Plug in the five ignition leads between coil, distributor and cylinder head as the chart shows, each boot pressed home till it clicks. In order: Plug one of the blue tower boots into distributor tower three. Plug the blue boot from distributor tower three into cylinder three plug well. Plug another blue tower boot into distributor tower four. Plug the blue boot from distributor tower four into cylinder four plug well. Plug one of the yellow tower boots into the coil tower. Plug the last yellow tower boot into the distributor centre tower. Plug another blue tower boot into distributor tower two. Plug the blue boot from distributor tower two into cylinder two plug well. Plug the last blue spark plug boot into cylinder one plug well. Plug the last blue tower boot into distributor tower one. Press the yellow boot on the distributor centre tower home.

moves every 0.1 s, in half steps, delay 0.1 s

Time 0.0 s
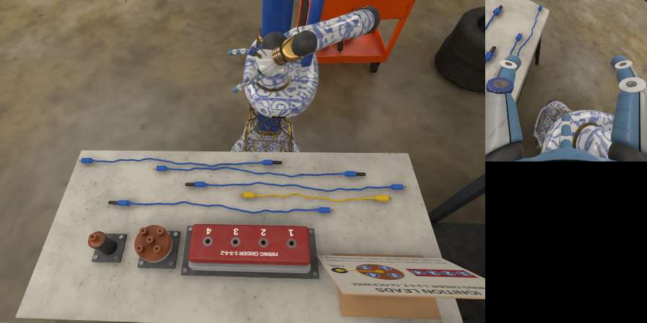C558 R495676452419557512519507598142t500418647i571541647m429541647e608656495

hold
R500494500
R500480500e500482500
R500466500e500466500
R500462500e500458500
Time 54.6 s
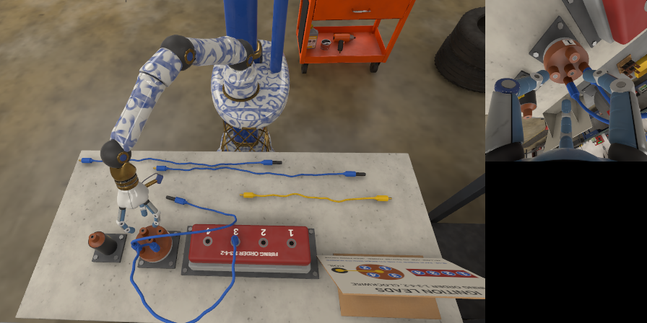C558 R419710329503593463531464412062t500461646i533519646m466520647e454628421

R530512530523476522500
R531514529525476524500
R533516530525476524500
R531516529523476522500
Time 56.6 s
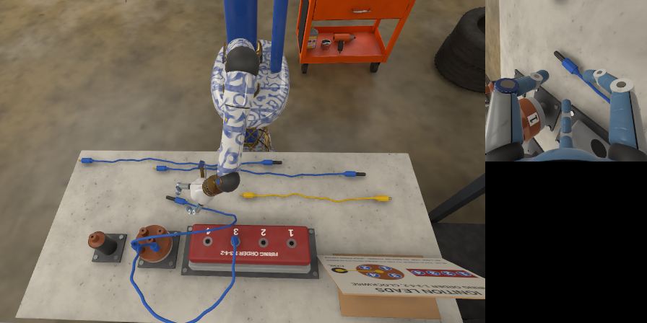C558 R445734359435574513572567481062t500461646i533519646m466520647e499631407

R496522512510490510500
R495514506
hold
hold
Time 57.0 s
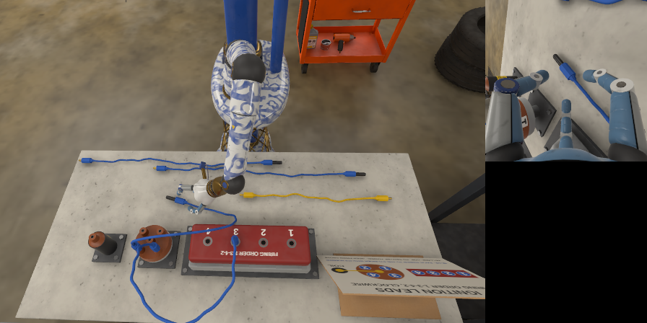C558 R444738360431571513570571487062t500461646i533519646m466520647e501634406

hold
R490510500500504500500t500504500i496498500m504497500
R478522499500508500500
R470530500500510500500t500504500i496498500m504497500
R469532501500510500500t500504500i496498500m504498500
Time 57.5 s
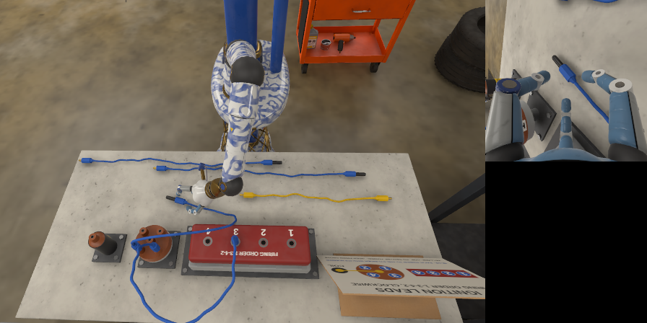C558 R441741360431571516569571484054t500465646i530517646m469518647e499638404

R472530504500508500500t500504500i496498500m504498500
R475526506499506502500t500504500i496498500m504498500
R481520506t500504500i496498500m504498500
R488514503498502499500t500504500i496498500m504498500
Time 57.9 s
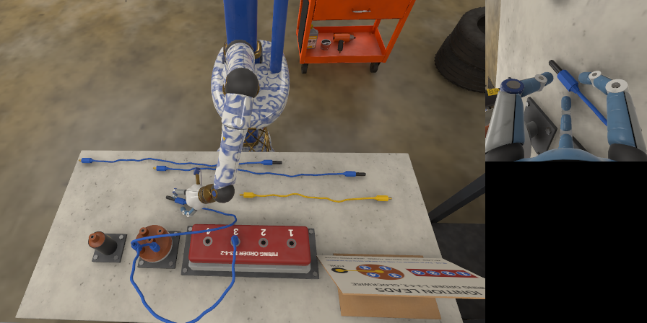C558 R436746361432570520568571481046t500469646i526515646m473515647e496642401

R493510502t500504500i496498500m504498500
R497508500t500504500i496498500m504499500
R499508502t500504501i497499501m504499501
R500510500t500504500i497500501m503500501
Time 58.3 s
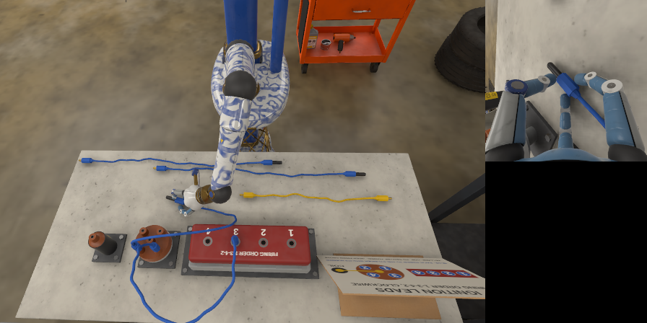C558 R434748361432571520568571480032t500475646i521510646m479510646e495644401

Rt500505500i497500501m504500501
Rt500505500i496501501m504501501
Rt500501500i496501501m504501501
Rt500501500i499503501m501503501
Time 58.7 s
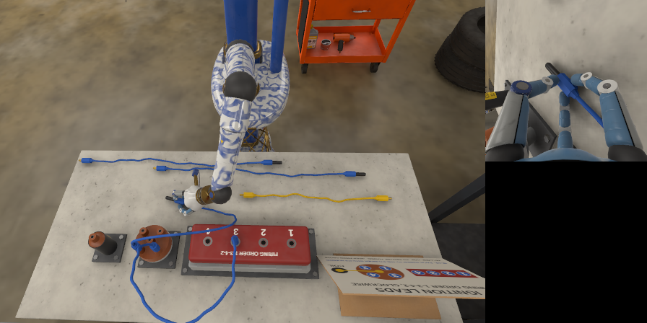C558 R435749361432571520568571480023t500479647i518506646m483506646e495644400

Rt500505498i495501498m505501498
R499504502t500509496i491499496m508499496
R499496502t500509496i490498496m510498496
R500484500
R500470500t500506498i491497496m509496496
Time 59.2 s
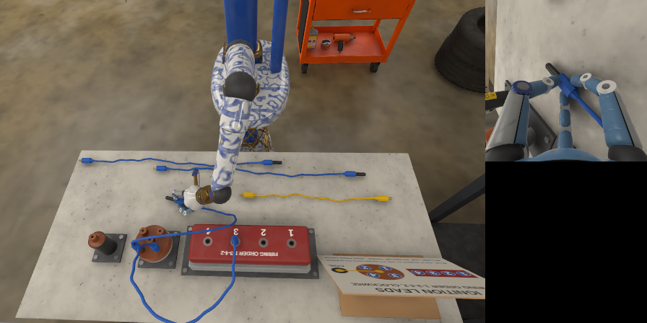C558 R434748362432571520568571480020t500483645i517507646m484507646e495643401

R502460501t500502499i490496495m510496495
R502460501
R501466498
R501480498i490497496
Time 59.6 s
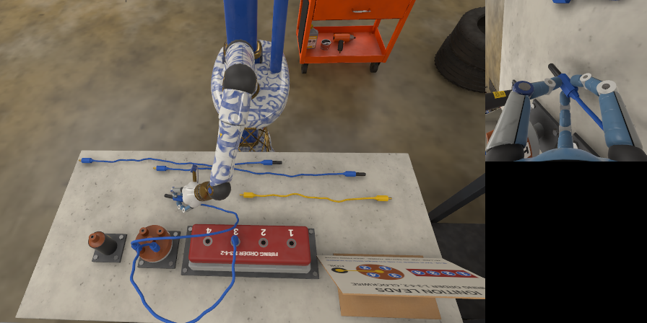C558 R434741362432571520568570480019t500483645i517507645m484507646e495637404

R500492500
hold
Rt500502500
Rt500504499i487496494m513496494
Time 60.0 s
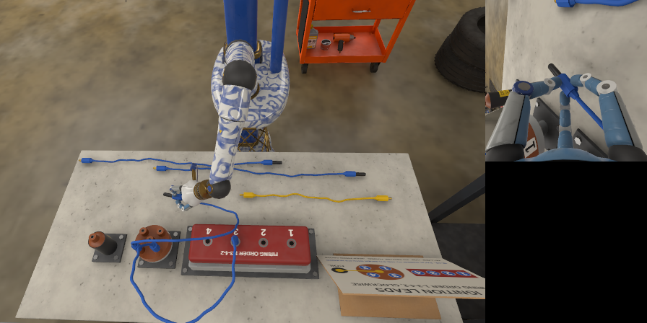C558 R435739361432571520568570480019t500483645i517507646m484507646e495637404

R500490500495506496500t500509496i481493490m518493490
R504478498488512493500t500509496i480492489m520492489
R508466496481516488500
R512462494476520485500m520492489
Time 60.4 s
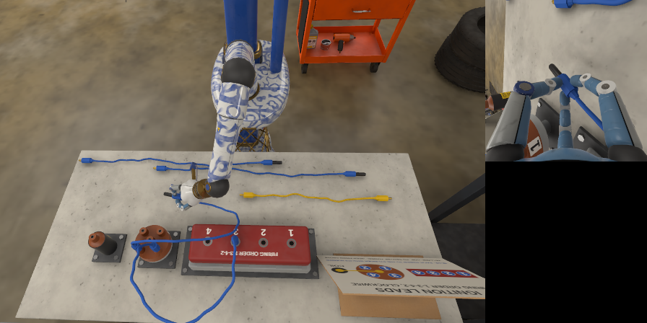C558 R435736361436574519569567472017t500485645i516506645m485506645e493632406

R513460492475524484500i480493489
R517462488475524484500
R520464487475524484500
R521464486475524484500m520493489
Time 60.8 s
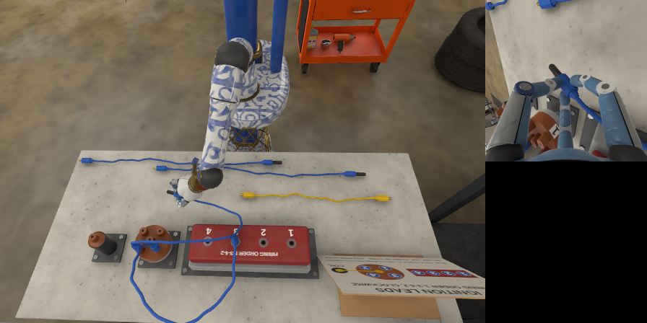C558 R439728359448584514569551449017t500485645i516506645m485506645e490624412

R521466486475524484500t500507497i479493489
R522468484473524482500
R522468484473524482500
R522468484475524484500i479494488
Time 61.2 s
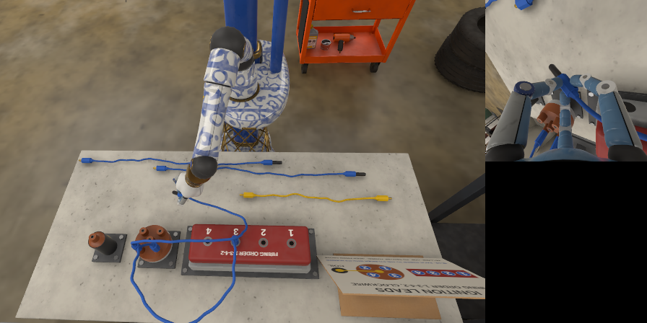C558 R444721355460592505563532429017t500485645i516506645m485506645e487617418

R524470481475522484500m521493488
R523472480475522484500
R523472480473524482500i479494489
R523472480473524482500t500506497
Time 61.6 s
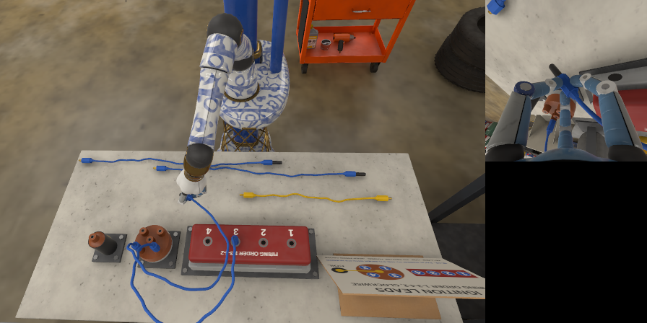C558 R449715351471596494552510415017t500485645i516507645m485507645e486613423

R522472477473522482500
R522474477475522484500
R522476477475524484500m521494488
R522476474475524484500t500506498i479495489
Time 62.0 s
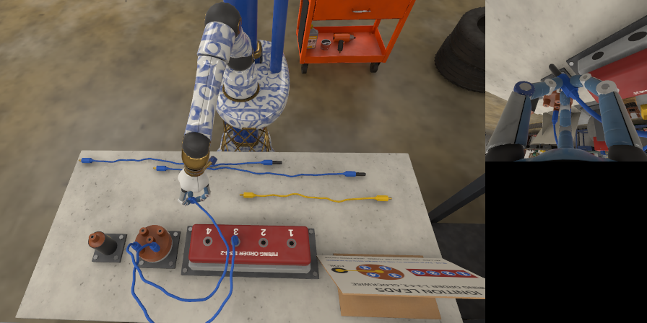C558 R454710346480596481539490409017t500485645i516507645m485506645e485610427

R519478474475524484500
R520478473473522482500
R522480471473522482500
R520482470474524485500i479496489
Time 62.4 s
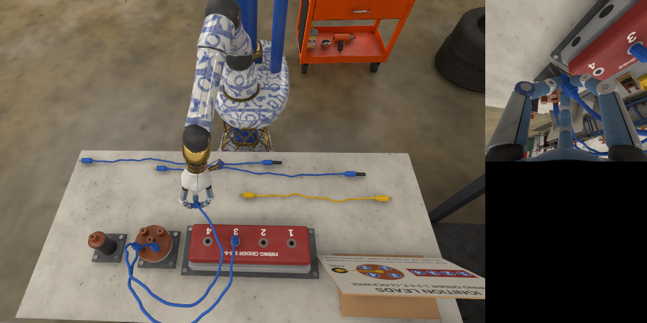C558 R458706340486593466520469407017t500485645i516507645m485507645e485607430

R519482469474524485500
R517484468472522484500
R515488466473522482500m521495489
R515490461476522485500t500505498i478496489
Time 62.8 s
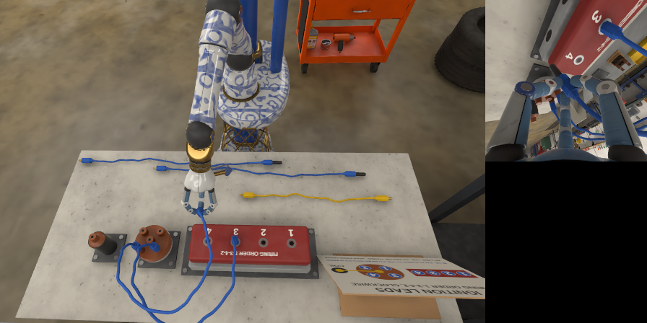C558 R463702333490586451500450413017t500485645i516507645m485507645e486606432

R515494446483514490500
R514500438491506496500
R508510446m521495488
R504518465i478495488
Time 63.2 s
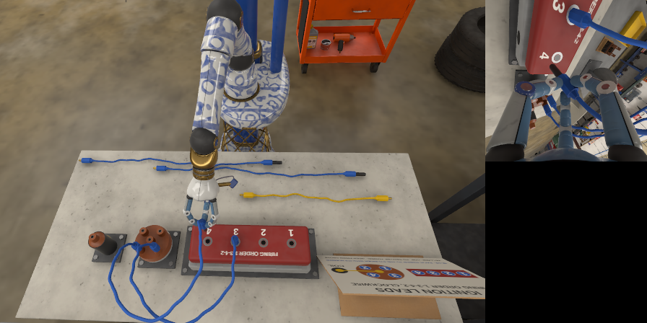C558 R466701322490581442486441420017t500485645i516507645m485507645e487609428

R499516484
R499510494t500504498
Rm522495488
hold
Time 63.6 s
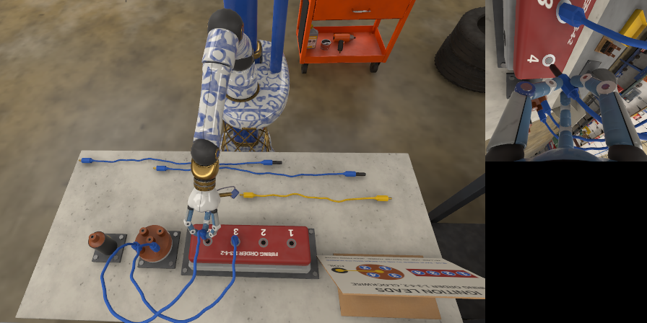C558 R466704317490580441486441421017t500485645i516507645m485507645e487613423

R499500502
hold
R500500500
R500506500498500499500
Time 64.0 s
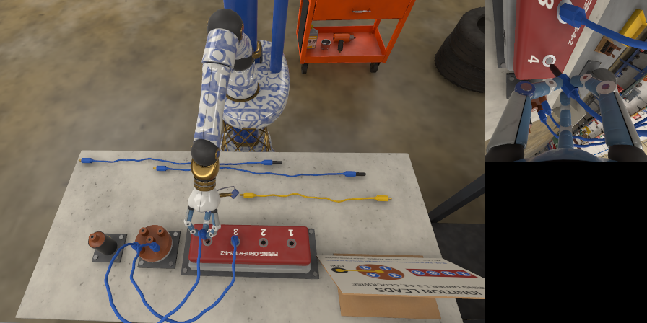C558 R466704317490580441486440421017t500485645i516507645m485507645e487613423

R502516501496500495500i477496488
R502518501
R500516500
R502516501
